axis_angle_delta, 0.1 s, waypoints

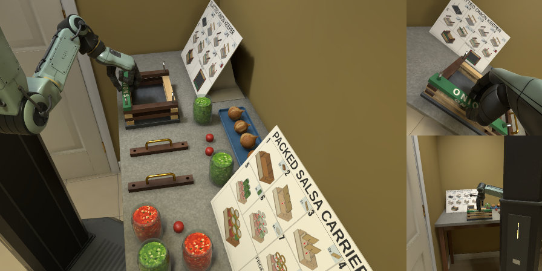R 54 423 103, 2 -2 -100, 80 60 0, 21, tips 19 34 149, 30 74 150, 8 74 150, -14 51 67. Base. Camera 674 -303 711, -28 68 -68, 91 40 2

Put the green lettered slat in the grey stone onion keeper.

position: 0.0 0.0 0.0; gripper: 3.1; thumb: 0.0 -0.5 0.0; index: 0.0 0.6 0.0; middle: 0.0 0.7 0.0; ring: 0.0 -0.1 0.1
base: 0.1 0.0 0.0
